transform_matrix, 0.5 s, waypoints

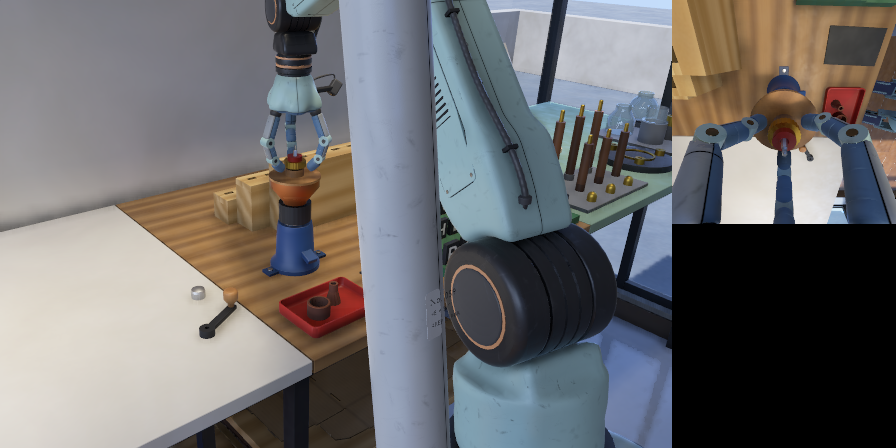R 515 -131 205, -1 -1 -100, -88 48 0, 45, tips 0 -31 147, 27 15 147, -27 16 147. Base. Camera -306 468 552, 69 -59 -42, -64 -77 3
matrix: -0.477 -0.879 -0.007 0.515 -0.879 0.477 -0.005 -0.131 0.008 0.003 -1.000 0.205; gripper: 0.045; thumb: 0.000 -0.031 0.147; index: 0.027 0.015 0.147; middle: -0.027 0.016 0.147
base: 0.000 0.000 0.000

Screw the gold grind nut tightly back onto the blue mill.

matrix: -0.494 -0.870 -0.001 0.515 -0.870 0.494 0.002 -0.131 -0.001 0.002 -1.000 0.206; gripper: 0.034; thumb: 0.000 -0.026 0.147; index: 0.022 0.012 0.147; middle: -0.023 0.013 0.147
